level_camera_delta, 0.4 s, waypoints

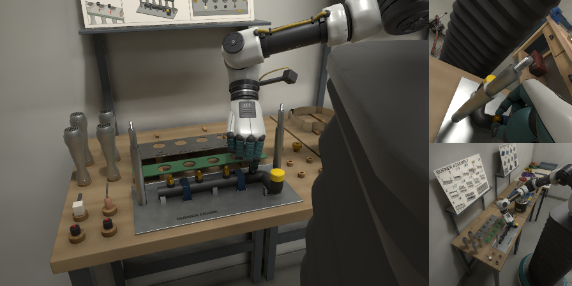R 76 337 583, 0 100 0, 0 0 -100, 2, tips 13 34 124, 16 58 124, 7 44 70, -9 40 62, -21 40 56. Base. Camera 393, -1 44 90, 100 2 0

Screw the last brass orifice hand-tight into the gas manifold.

R500499500499575500498t501504499i501497499m500500498r500500498l500500498 B500500500
